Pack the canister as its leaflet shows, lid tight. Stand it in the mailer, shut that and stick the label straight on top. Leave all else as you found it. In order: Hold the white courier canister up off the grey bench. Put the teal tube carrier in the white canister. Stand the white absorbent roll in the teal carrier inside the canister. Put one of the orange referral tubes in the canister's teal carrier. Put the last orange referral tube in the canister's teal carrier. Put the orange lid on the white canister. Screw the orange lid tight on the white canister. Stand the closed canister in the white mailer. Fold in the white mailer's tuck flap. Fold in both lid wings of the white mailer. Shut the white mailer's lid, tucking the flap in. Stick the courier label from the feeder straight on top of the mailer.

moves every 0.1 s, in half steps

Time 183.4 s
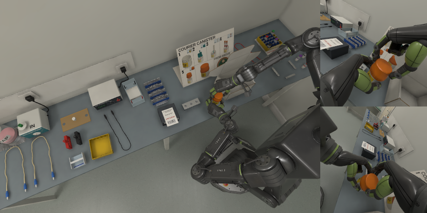C567 R577747368498600497400498499050t516513625i524578625m507579625r490542556l478542551e666671401 L577760368530552580594498466048t515485624i524422625m506422625r490457556l478458551e544750259

R502500501503558502500t499521496r500501500l500500499e484542507
R502500501503574502500
R502498501504592500500
R503496499506602501500
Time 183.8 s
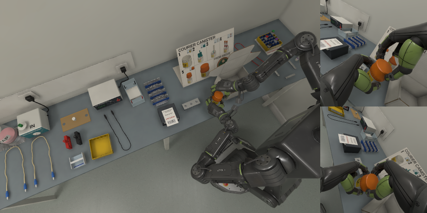C567 R577747369498600499414498551050t515513624i524577625m507579625r490543556l478542551e659677400 L577760368530552580594498466048t513484624i524422625m506421625r490457556l478458551e544750259

R502496497506606501500e406500455
R502498497505596503500 Lt506460488
R503496499503580502500e433506457
R504498500503550499500 Lt508460488
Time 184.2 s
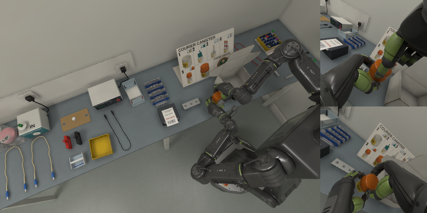C567 R577747368498600502468498595050t515513624i524577625m507579625r490543556l478542550e642678391 L577760368530552580594499466048t512485624i524422625m507421625r490457556l478458551e544750259

hold
hold
hold
R507498504503504499500t500519497i499492499m500491498
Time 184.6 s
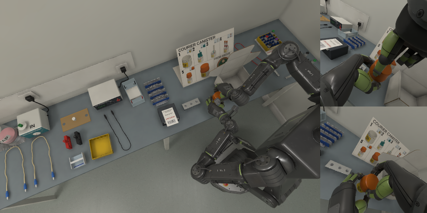C567 R577747368498600502476497597050t515513624i524577625m507579625r490543556l478542550e640678390 L577760368530552580594499465048t513485624i524422625m507422625r490457556l478458551e544750259

R507498504503506499500t500508499i500497499m500496499
R505498503503504499500t500499500i500501500m500501500 Lt507459487
R505500503503496499500t500498500i500503500m500503500
R505500503500466500500t500496500i500505500m500505500
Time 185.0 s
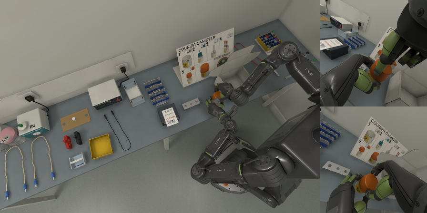C567 R577747368499600504478496597054t515510624i524579625m507580626r490543556l478542550e640678390 L577760368530552580594499466048t515485624i524422625m506422625r490457556l478458551e544750258

R503500502498432499500t499496500i499507500m500505500r500499502l500499503
R503500502497408498500r500498506e576490544
R503500502497396498500t500499500i499502500r500499505l501498506
R502500501497394498500t500501500r500499503l501499503e590500541
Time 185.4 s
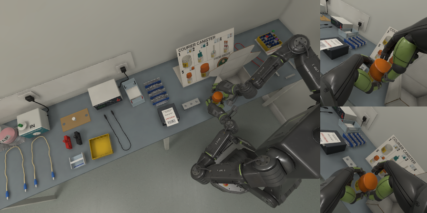C567 R577747369498600501424497565063t515507624i524585625m507585625r490541561l478540554e655677399 L577760368530552580594498466048t516485624i524422625m506423625r490457556l478458551e544750258

R500500500497398498500t500502500r500500502
R500498500497414501500r500500502l500500502e555494517
R501498498497430501500r500500502
R501496498497440501500r500500502e518486501
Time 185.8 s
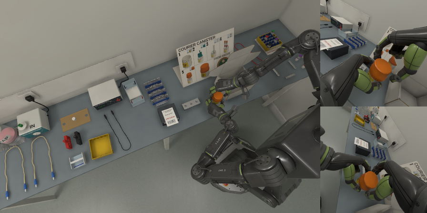C567 R577747369498600499400498506061t515508624i523585625m507585625r490541563l478539557e667675403 L577760368530552580594498466048t516485624i524422625m506423625r490457556l478458551e544749258

R500498500497442501500r500500502l501500502
R498496499498442499500
R498498496498442499500r500499501e503562514
R500498496497442501500r500499501
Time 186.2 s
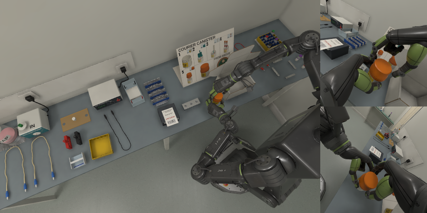C567 R576747369499600498407498463061t515508624i523585625m507585625r490541565l479539559e668680404 L577760368530552580594498466048t516485624i524422625m506423625r490457556l478458551e544749258

R504500498497440501500
R502498497500428500500
R501498494500416500500
R501496494498406499500
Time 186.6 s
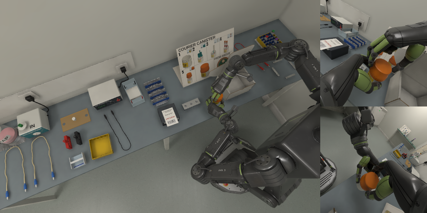C567 R577747369500600496438497421061t515509624i523585625m507585625r490540566l479539559e663693404 L577760368530552580594498466048t516485624i524422625m506423625r490457556l478458551e544750258

R502496497498396499500e412526463
R502498497498390499500
R504496498499388497500e394498436
R505496496499396497500 Lt503459487
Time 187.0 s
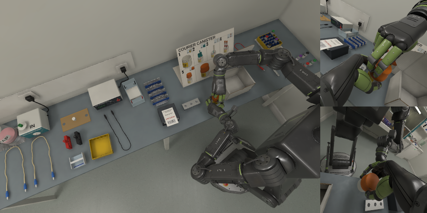C567 R577747369503600496514495401061t515509624i523585625m507585625r490540566l479539559e642697394 L577760368530552580594498466048t516485624i524422625m506423625r490457556l478458551e544750258

R505494499501410498500
R504496500503436499500
R503496502503470499500
R505498503503492499500
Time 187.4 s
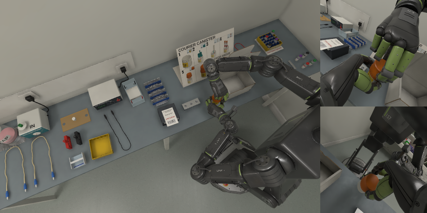C567 R577747368505600497558495419061t515509624i523585625m507585625r490540566l479539559e631697384 L577760368530552580594498466048t515485624i524422625m506422625r490457556l478458551e544750258

hold
hold
hold
Rt500506500i500495500m499495500
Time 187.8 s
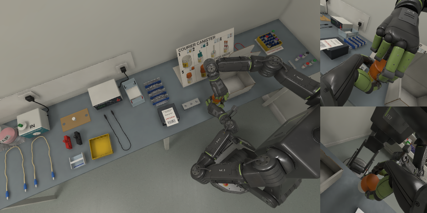C567 R578747369505600498558496419061t515509624i523585625m507585625r490540566l479539559e631696384 L577760368530552580594498466048t515485624i524422625m506422625r490457556l478458551e544750259

hold
Rt500505500i500495500m500495500
Rt500499500i500495500m500499500
Rt500499500i500495500
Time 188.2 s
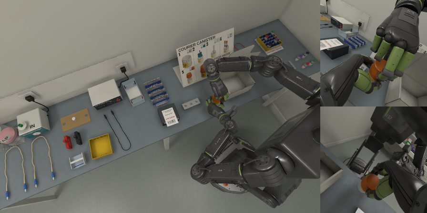C567 R578747369505600498558496419053t515512624i523579625m506581626r490540566l479539559e631696384 L577760368530552580594498466048t515485624i524422625m506422625r490457556l478458551e544750258

Rt500505500i500498500m500497499
Rt501522497i499492499m500490498r500500498l500500498
Rt503536491i499485497m500483495r500500497
R504498498500502500500t504540488i499481496m499480494r500500497l501500497
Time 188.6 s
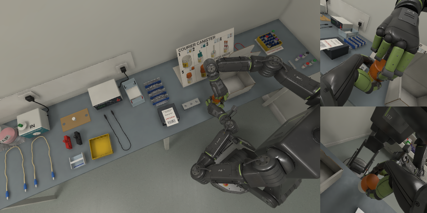C567 R578747369505600498558496419049t515515624i524578625m506580625r490540564l479539558e631696384 L577760368530552580594498466048t515485624i524422625m506422625r490457556l478458551e544750258

R502498497502526501500t504540488i498479495m499478494r500500497e514494516
R499500495503558502500r500500497l501500498
R499500497503584502500r500500497l500500498
R500502500501602503500r500500497l500500498e584506563
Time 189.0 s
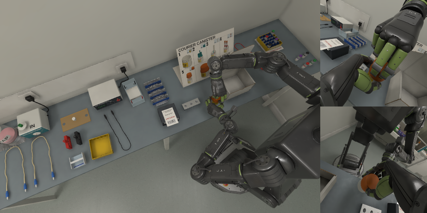C567 R577747368504600499523498403048t516515624i524577625m506580625r490540561l479539555e639696391 L577760368530552580594498466048t515485624i524422625m506422625r490457556l478458551e544750258

R499502502501610503500
R501502503502612504500t502540488r500501497l500501498e599488553
R502502501502606504500
R501500503502598504500e573458526
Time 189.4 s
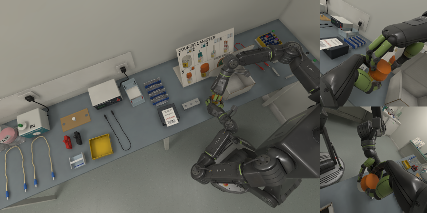C567 R577747368502600497445498416048t517515624i524577625m506579625r491541558l479540553e660694403 L577760368530552580594498466048t515485624i523421625m506422625r490457556l478458551e544749258

R500500504502586504500t501541487r499501499l500501499
R500502504503572502500e527440502
R501502505503562502500
R501500505503558502500r500502499l500501499
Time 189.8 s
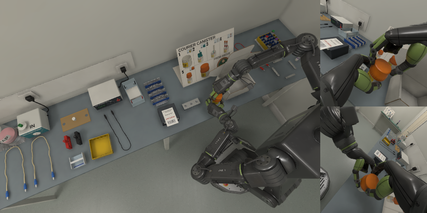C567 R576746368499600497409498459048t516515624i524577625m506579625r490541557l478541552e668681404 L577760368530552580594498466048t516485624i523421625m506422625r490457556l478458551e544749258

R502502504503556499500
R502502504504556500500e492480493
R502502504504554500500 Lt502460487
R501500505503546502500
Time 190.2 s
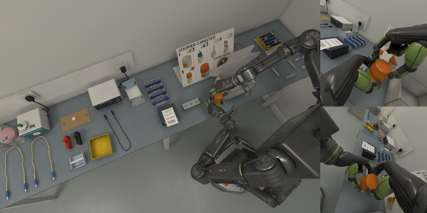C567 R577747368498600497400498499048t515515624i524577625m506579625r490543556l478542551e667675403 L577760368530552580594498466048t515485624i523421625m506422625r490457556l478458551e544749258

R501500505504536500500
R501500505504530500500
R500500504504530500500
R501500503503530499500
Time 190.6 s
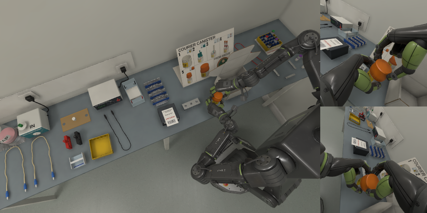C567 R577747368497600498403498523048t514515624i524577625m506579626r490543556l478542551e665675402 L577760368530552580594498466048t514484624i524421625m506422625r490457556l478458551e544749258

R502500504503530499500
R501498505504530500500
R501498505504530500500
R502498504504530500500
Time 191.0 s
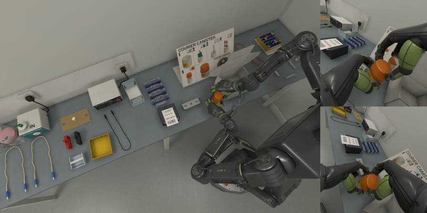C567 R577747368497600498410498543048t511515624i524576625m506580626r490543556l478542551e661676401 L577760368530552580594498465048t513484624i524422625m506421625r490457556l478458551e544749258

R502498504505528499500
R501498505504522498500t509541487
R501498505503516499500
R501498505503514499500 Lt507460488
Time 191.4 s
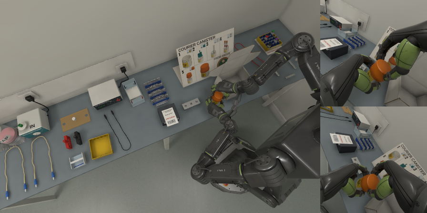C567 R577747368497600499417498556048t511515624i524576625m507580626r490543556l478542551e657676400 L577760368531552580594498465048t512484624i524422625m506421625r490457556l478458551e544749258

R501498505503512499500
R501498505503512499500t510541487i497481496e488494493
R502498504503512499500
R502498504503512499500
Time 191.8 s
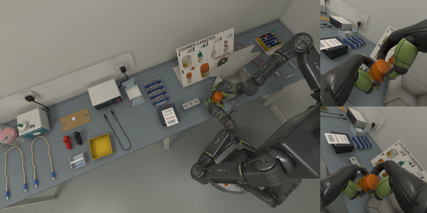C567 R577747368497600499421498562048t511515624i524576625m507580626r490543556l478542551e656676399 L577760368531552580594498465048t513484624i524422625m506421625r490457556l478458551e544749258

R501498505504512500500t511541487m499478492 Lt508460487
R503498507504512500500
R504498505503512499500
R502498504503514499500t511541487m499478493
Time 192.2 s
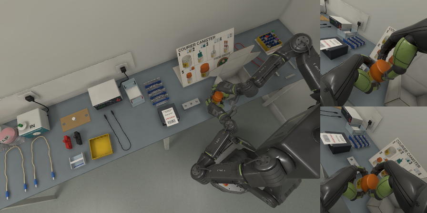C567 R577747368497600499426498567048t512515624i524576625m507580626r490543556l478542551e654676398 L577760368531552580594499465048t512484624i524422625m507421626r490457556l478458551e544749258

R502498504503514499500 Lt510460487m499521493
R502498504503512499500
R502498504503512499500
R504498505503514499500t511541487
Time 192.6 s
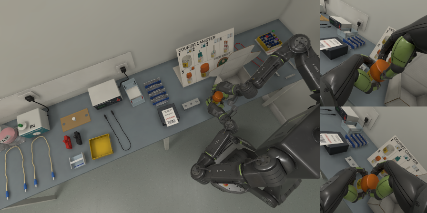C567 R577747368497600500431498572048t513515624i524576625m507580626r490543556l478542551e652676397 L577760368531552580593499465048t513484624i525422625m507421626r490457556l478458551e544749258

R502498504503514499500
R502498504503512499500
R503498499500500500500 L503498499500500500500t511460487
Rt512541486
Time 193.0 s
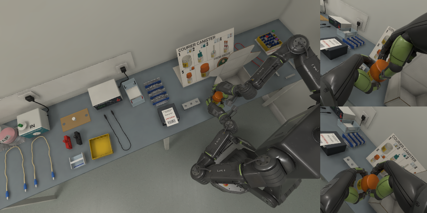C567 R577747367497600499433499574048t513515624i524575625m507580626r490543556l478542551e652676397 L578760368532552579593499463048t513484624i525422625m507421626r490457556l478458551e544749258

hold
hold
hold
Lt509462489i497521496m499520494
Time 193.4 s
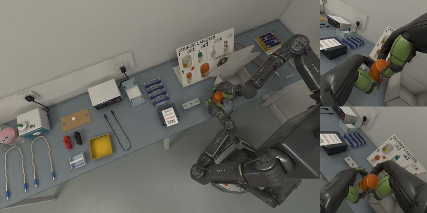C567 R577747367497600499432499574047t515515624i524576625m507580626r490543556l478542551e652676397 L578760368532552579593499463048t514484624i525422625m507421625r490457556l478458551e544749258

R503498499500500500500 L499498497t505481497i498510499m499510498
R503498499500496500500 L500496496t500501500i500499500m500499500
R503498499500490500500 L500496496t500502500i500498500m500497500
R504498498500484500500 Lt500504500i501496500m500494500
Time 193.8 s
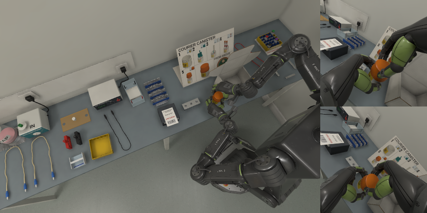C567 R577747368497600499428498569047t524516624i523577625m506578625r490543556l478542551e653676398 L577760368531552579593499464052t514487624i524420626m507420625r490457556l478458551e544749258

R504498498500480500500t501540487i498480495 L500498493t501512500i500489500m500489500r500502502l500501502
R503498499500480500500t497540488m500481494 L496496484t501515499i500487500m500489500r500501504l500501503
R503498499500484500500 L489492468t501510500i499493500m500493500r500503505l501502506
R503498499500490500500t495540488 L478488452t500502500r500501506l501501504
